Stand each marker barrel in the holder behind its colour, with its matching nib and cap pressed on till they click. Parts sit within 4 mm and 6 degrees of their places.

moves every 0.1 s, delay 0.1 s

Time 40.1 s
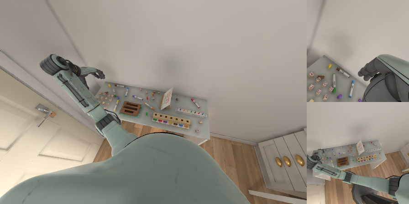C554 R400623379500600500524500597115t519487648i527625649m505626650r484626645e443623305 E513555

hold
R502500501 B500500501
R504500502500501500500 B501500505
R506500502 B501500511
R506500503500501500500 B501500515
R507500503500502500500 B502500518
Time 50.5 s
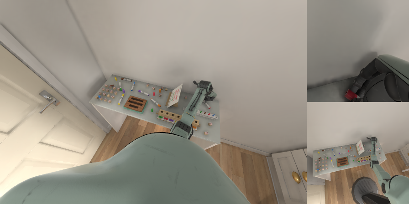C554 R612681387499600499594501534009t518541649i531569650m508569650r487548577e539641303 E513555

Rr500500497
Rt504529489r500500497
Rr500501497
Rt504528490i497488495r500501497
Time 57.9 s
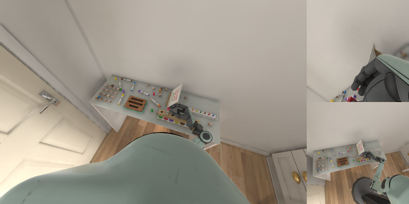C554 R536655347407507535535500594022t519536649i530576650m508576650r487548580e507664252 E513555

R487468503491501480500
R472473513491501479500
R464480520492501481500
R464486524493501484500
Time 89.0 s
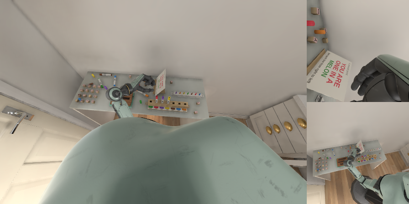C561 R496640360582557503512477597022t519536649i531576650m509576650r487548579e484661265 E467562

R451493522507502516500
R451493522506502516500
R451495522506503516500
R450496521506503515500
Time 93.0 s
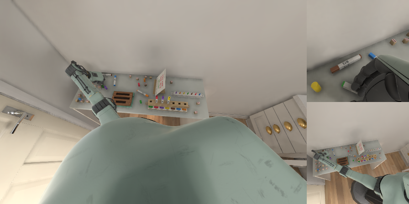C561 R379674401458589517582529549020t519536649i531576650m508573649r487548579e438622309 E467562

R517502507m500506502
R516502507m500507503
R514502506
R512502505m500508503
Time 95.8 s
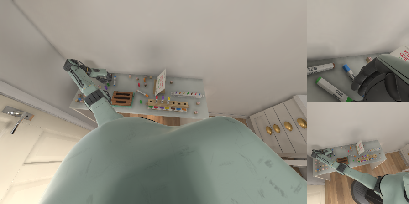C561 R400671397500600500587500549022t519536649i531576650m509577650r487548579e433611315 E467562

R501515501
R500514500
R500512500
R500509500
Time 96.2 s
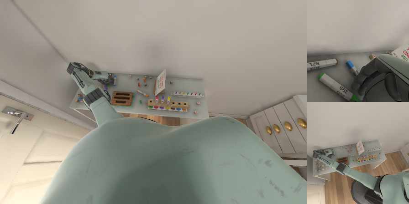C561 R400678397500600500587500549022t519536649i531576650m509577650r487548579e433609316 E467562

R500506500
R500503500
hold
hold
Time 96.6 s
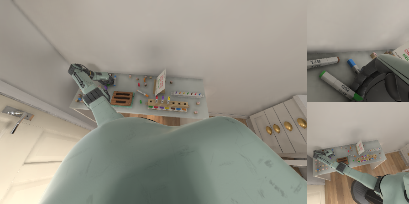C561 R400679398500600500587500549022t519536649i531576650m509577650r487548579e432609316 E467562

Rt500502500i500498500m500497500
Rt501505500i500495500m500494500
Rt501506500i500495500m500494500
Rt501506500i500494500m500494500
Rt500507500i500494500m500494500
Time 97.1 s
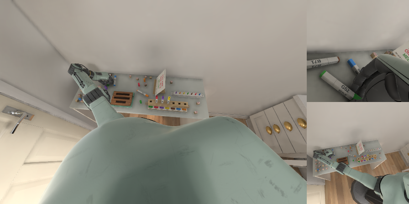C561 R399679398499600500587501549014t519538649i531572650m509571650r487548579e432609316 E467562

R501503500t500503499i500496500m500499499
Rt501512496i499496498m499495497r500500499
Rt503522492i498492496m499491495r500500497
Rt504529489i497489495m499488494r500500496
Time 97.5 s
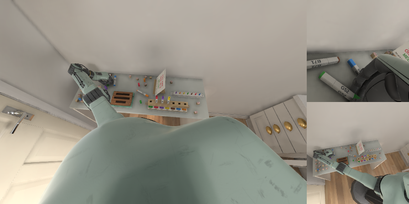C561 R399679398499600500587501549010t519540649i531569650m508569650r487548579e432609316 E467562

Rr500500496
Rr500500497
Rr500500497
Rr500500497
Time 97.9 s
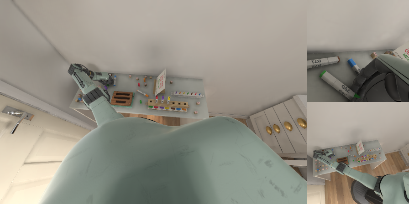C561 R399679398499600500587501549009t519541649i531569650m509569650r487548574e432609316 E467562

R501500500t503525491r500501497
R501490500500498498500t503524492i498489496r500501497
R501479500500494495500t503523492i498490496m499489495r500501497
R506473496499488490500t503522492r500501498
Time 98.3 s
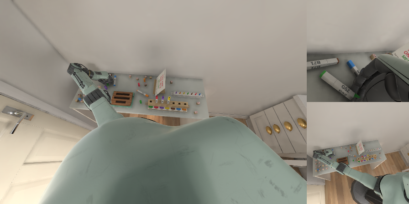C561 R400676397501600500586499551009t519541649i530569650m509569650r487549570e433610315 E467562

R512475491497483486500t503521493r500501498
R518480487496483485500i499490497m499490496r500502499
R524485486497485486500t502521493
R531488483497487485500
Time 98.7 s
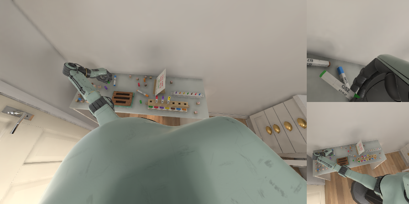C561 R407666394521598498570486570009t519541649i531569650m509569650r487551568e435619310 E467562

R537488480496487484500t502520493
R541489478495487484500
R543490477495489483500
R544491477495491483500
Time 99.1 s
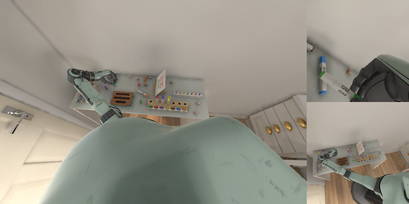C561 R424661385542591499551477583009t519541649i531569650m509569650r487552568e444635300 E467562

R545492477495491483500
R545492476494492483500
R545492476494493483500
R545492476494494483500
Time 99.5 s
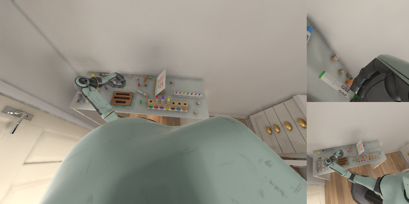C561 R444656375563578500533474591009t519541649i531569650m509569650r487552568e455647289 E467562

R546492476494494483500
R545492477493495483500
R544493477493496482500
R543493477493497482500
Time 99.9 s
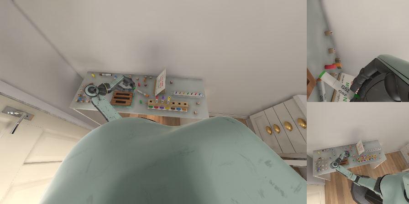C561 R464652364580560499519476595009t519541649i531569650m509569650r487552568e467655278 E467562

R543493478492497481500
R541493479491498480500
R538494480490499479500
R532497484489501478500
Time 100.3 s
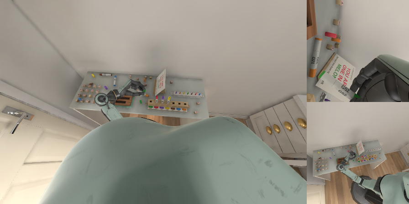C561 R483648354594535497509485598009t519541649i531569650m509569650r487552568e479660266 E467562

R525500488489502477500
R515505493490502481500
R506511497493502487500
R501511499496501493500
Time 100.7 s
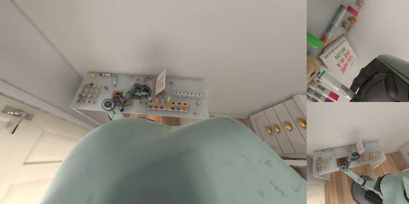C561 R493647349600505492508498600009t519541649i531569650m509569650r487552568e485662259 E467562

hold
R500501500
hold
hold
R500501500
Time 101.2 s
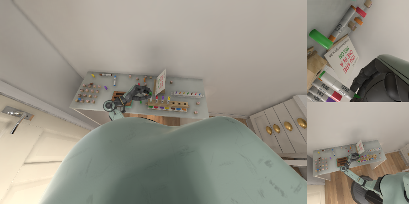C561 R493649349600501491509500600009t519541649i531569650m509569650r487552568e486662259 E467562

R500502500500500499500
R500503500
R500503500
R500502500t503520494m498489495
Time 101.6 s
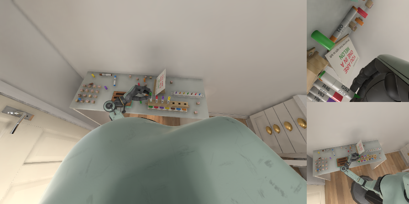C561 R493650349600500491509500600009t519541649i531569650m509569650r487552568e486662258 E467562

R500502500
R500503500
R500504500
R500505500
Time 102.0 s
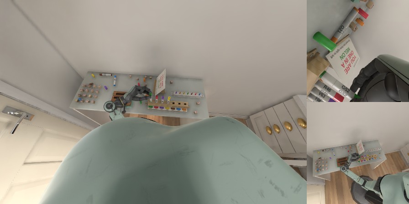C561 R493651349600500491509500600009t518541649i531569650m507568650r487552568e486662259 E467562

R500500500
hold
hold
R500500500
